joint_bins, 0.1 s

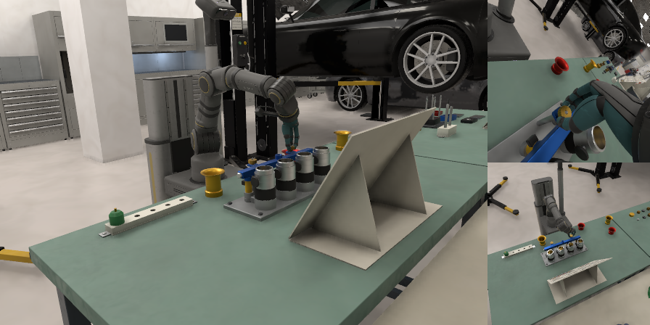R joints 28 23 26 78 24 94 -112, 450 28 122, 0 -1 -100, -31 95 -1, 17, tips 12 23 104, 18 53 105, 3 53 105. Torso joints 429. Base. Camera 1188 -921 419, -68 68 -28, 71 70 -4

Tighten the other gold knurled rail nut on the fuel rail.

129 109 124 150 138 101 156 8 128 128 128 128 128 128 128 128 128 128 128 128 128
